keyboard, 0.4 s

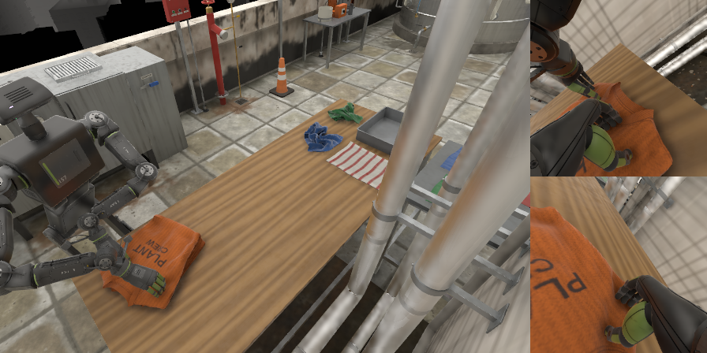R -469 1060 532, 0 100 -1, 99 0 -14, 50, tips 15 14 125, 21 79 125, 4 79 126, -13 80 122, -28 82 110. L -640 1056 607, -1 100 -1, -74 0 67, 50, tips 15 -15 124, 21 -79 126, 4 -80 125, -13 -79 122, -28 -82 109. Base. Camera 1113, -3 68 73, 100 4 0

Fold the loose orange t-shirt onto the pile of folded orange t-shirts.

R> f4 s1 x1 L> f4
